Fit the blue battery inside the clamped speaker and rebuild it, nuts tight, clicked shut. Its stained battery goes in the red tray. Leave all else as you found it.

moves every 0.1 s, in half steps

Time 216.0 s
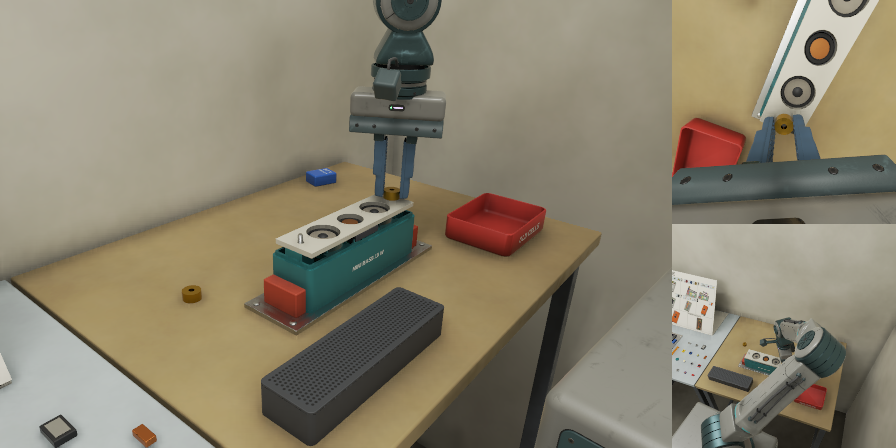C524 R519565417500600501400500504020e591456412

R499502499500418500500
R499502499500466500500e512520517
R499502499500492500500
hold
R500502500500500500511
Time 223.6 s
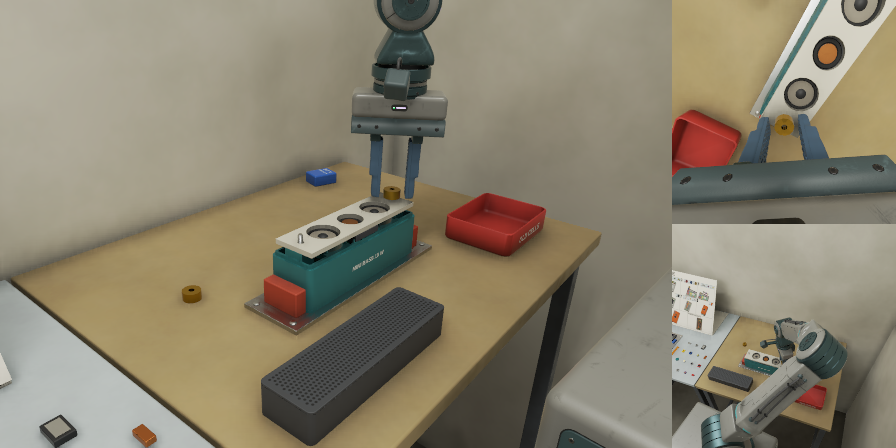C524 R519565417500600500400500504032e590455411

R500500500500622500500
R501500501500620500500
R499498499500620500500
R499498499500620500500e469476466
R500500500500620500500
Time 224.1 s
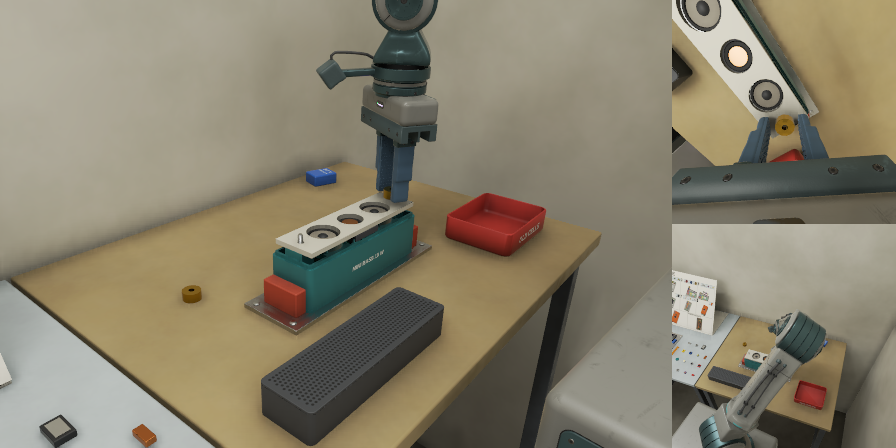C524 R519565417500600501471499596032e582447401

R503500500500622500500
R500500500500622500500
R500500500499620501500
R500500500500620500500e475488474
R500498500500620500500
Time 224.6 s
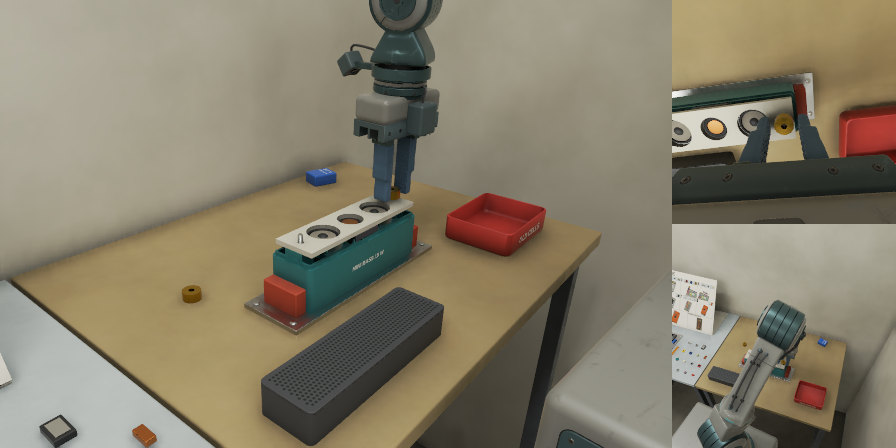C524 R519565417500600500573500568032e574442392

R500500500500620500500
R500500500500620500500
R500500500500620500500
R500500500500620500500
R500500500500620500500e478496477
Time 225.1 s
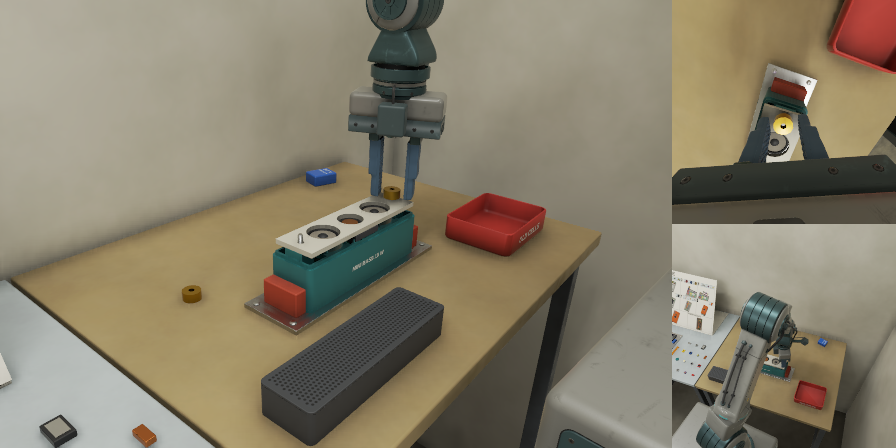C524 R519565416500600500593500464032e566440384

R500498500501622501500
R500498500501622501500
R500500500500620500500
R500500500500620500500e478500480
R500500500501620499480
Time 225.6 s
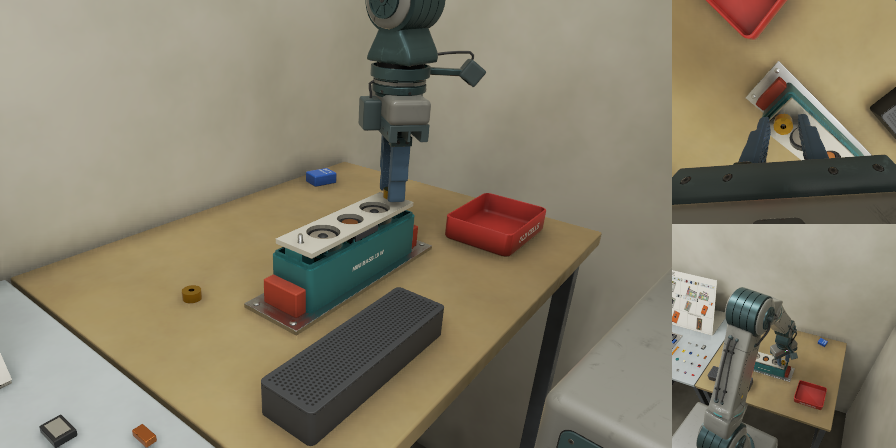C524 R519564417500600500508500400032e560439377

R501500499500590500500
R500500500500542500500
hold
hold
R501500499500468500500
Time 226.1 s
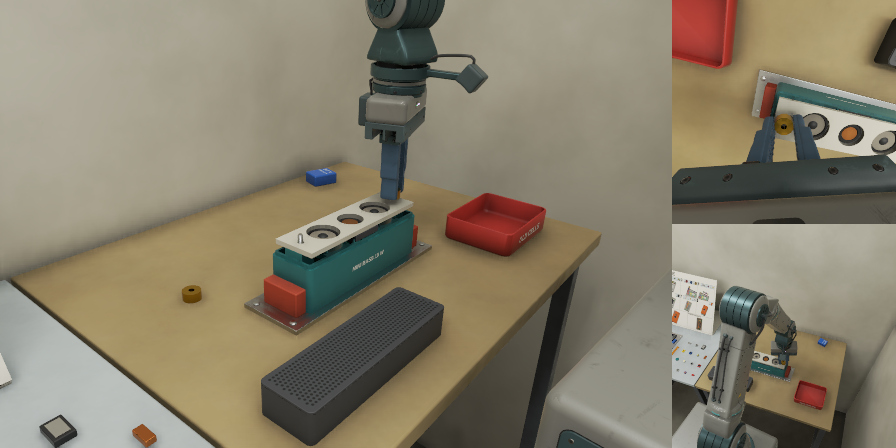C524 R519564417500600500467500406021e558439375

R501500499500420500500
R500500497500390500500
R500500497500380500500e526500527
R500500497499378499500
R500500497499378499500
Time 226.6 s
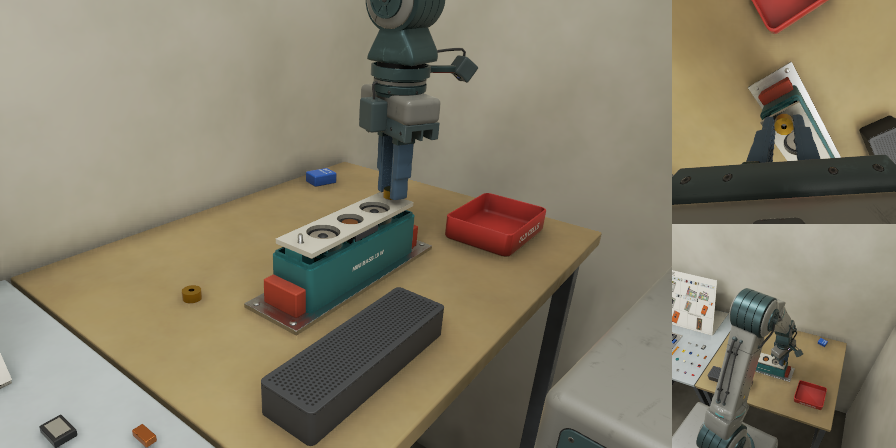C524 R519564417500600501555500417021e563439380

R500500497499378499500
R500500497499378499500
R500498497499380499500e531506529
R500498497499380499500
R500498497499380499500
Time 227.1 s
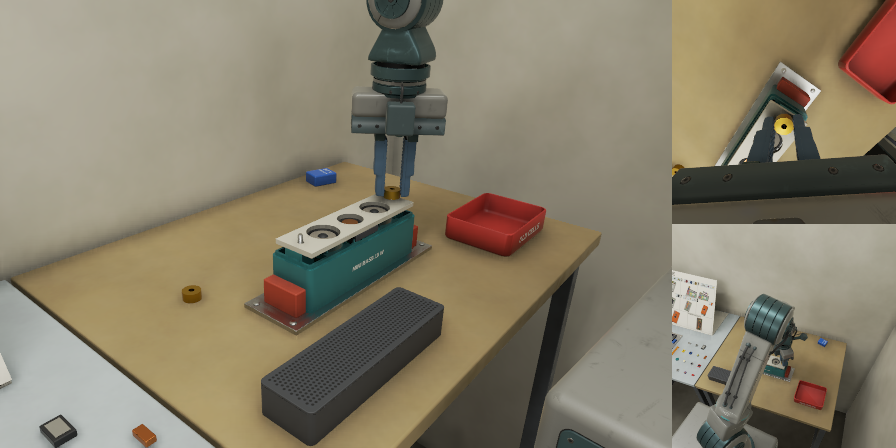C524 R519564417500600501599500513021e570441387

R500498497499380499500
R500498497499378499500
R500498497499378499500e534514534
R500498497500380500500
R500498497500380500500
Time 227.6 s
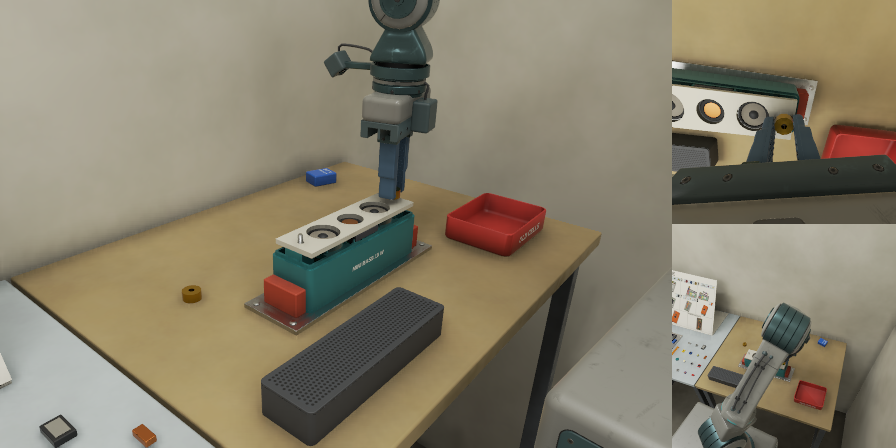C524 R519564417500600501533499595020e577444395

R501498499500380500500
R501498499499380499500e535522538
R501496499499380499500
R501496499500380500500
R500496497500380500500e537530540
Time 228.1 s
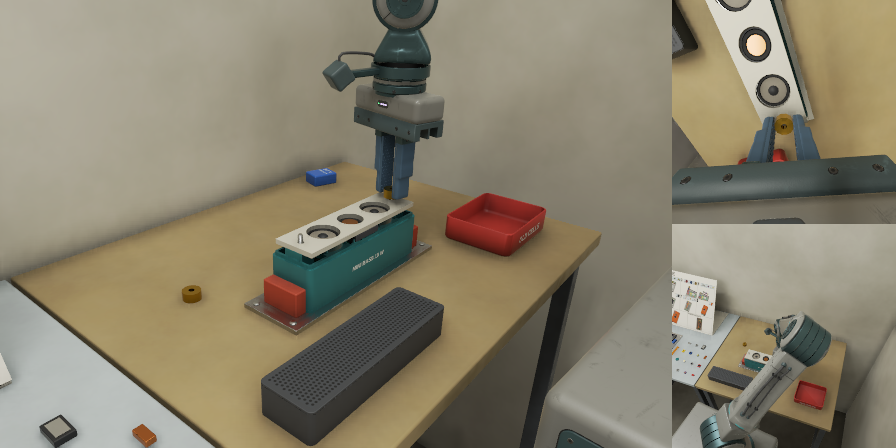C524 R519564417500600501430500571020e586449404

R500496497500380500500
R500500500500380500500
R500500500500382500500
R500500500500382500500e531544537
R500500500500380500500
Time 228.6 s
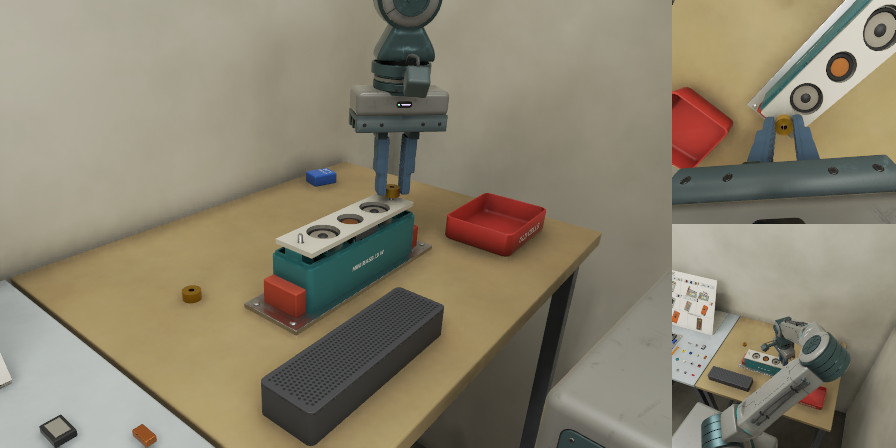C524 R519564416500600500402500480020e594459415

R501500501500410500500
R500498500500460500500
R500500500500490500500
hold
R500500500
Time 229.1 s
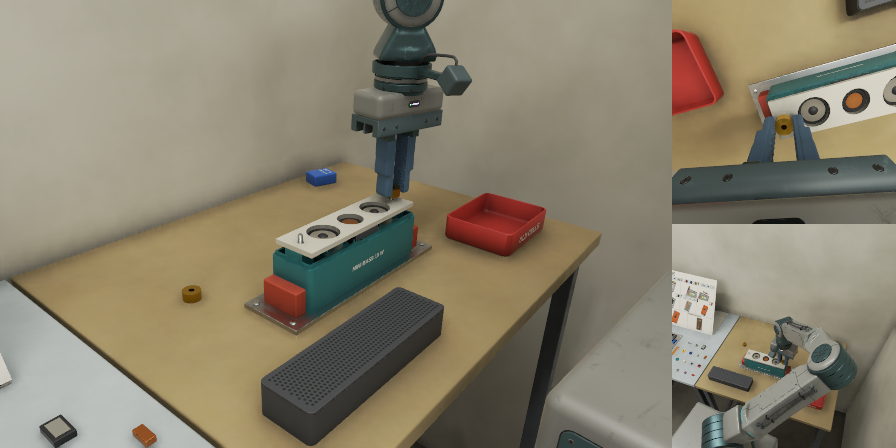C524 R519564417500600500425500434020e597463418

R497484500
R497462500
R486450506500518500500
R471454511500544500500e480478484
R454472514500570500500e457484487
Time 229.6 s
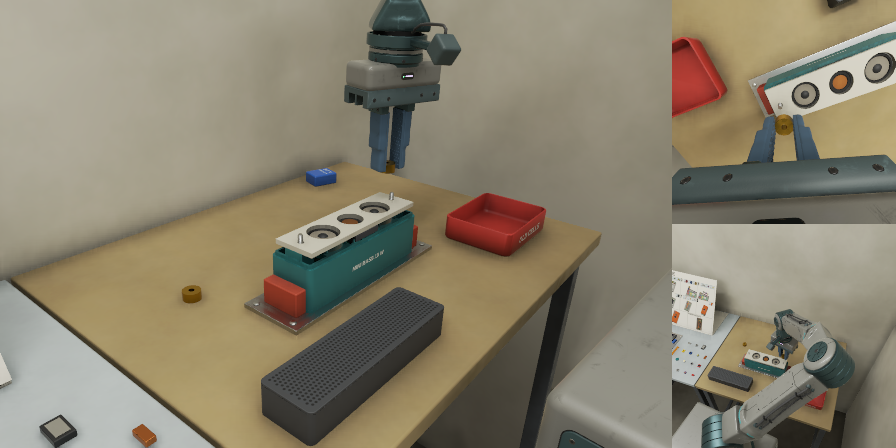C524 R516555418500600500416500446020e596459415

R445494518500588500500
R440510521500598500500
R436518522500600500500
R436520522500600500500
R437518524500600500500e430514495
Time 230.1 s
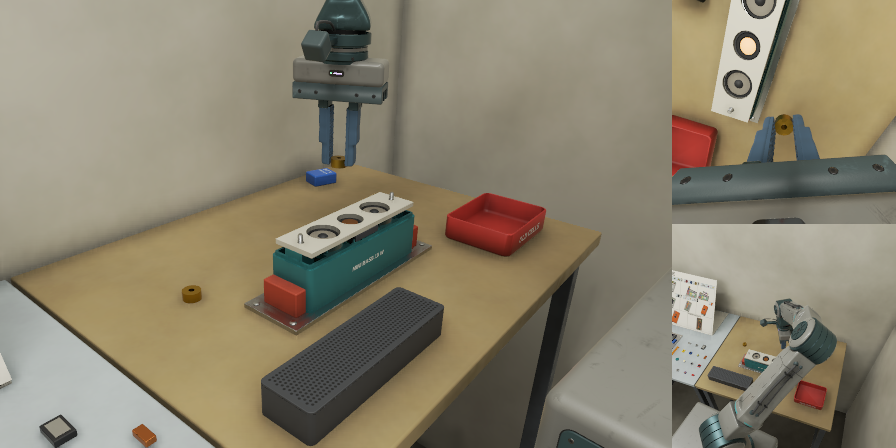C524 R500557423500600500405501530020e577458412

R437518524501600501500e433518495
R436520522501600501500e432520494
R440522518500600500500
R448528517500600500500
R458548516501578501500
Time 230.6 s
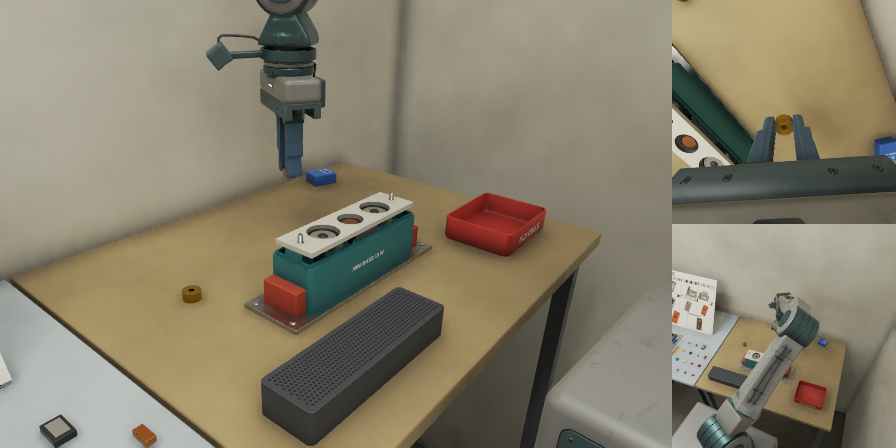C524 R484563428500600500467500595020e559464410

R466578513501546501500
R479590508500520500500
R492582503e475548518
R500560500e486536515
R501540499e492522509
